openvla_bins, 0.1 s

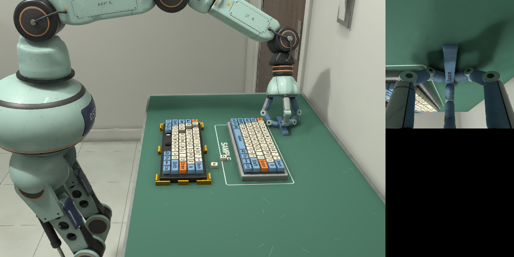R 265 -3 1217, 1 100 6, 87 2 -50, 19, tips 0 -18 133, 15 9 133, -15 9 133. Base. Camera 540, 0 -90 -43

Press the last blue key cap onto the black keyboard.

128 128 128 128 128 128 31 128 127 127 128 128 128 128 128 128 128 128 128
